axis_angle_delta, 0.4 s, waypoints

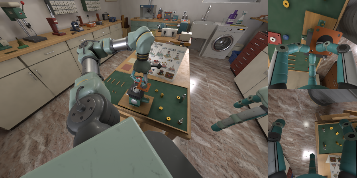R 382 -2 292, 0 0 -100, 0 100 0, 142, tips 0 -82 147, 71 41 147, -71 41 147. L 325 406 182, 0 -4 -100, -19 -98 4, 18, tips 0 18 133, 14 -8 132, -14 -8 132. Base. Head 59 45. Camera 67 72 539, 37 61 -70, 85 -52 0

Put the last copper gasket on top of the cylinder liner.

right position: 0.0 0.0 0.0
left position: -2.8 3.1 -0.8; rotation: -0.40 0.30 0.87 1.4; gripper: 0.3; thumb: 0.0 -0.7 -0.5; index: -0.4 0.5 -0.3; middle: 0.4 0.5 -0.3
base: 0.0 0.0 0.0
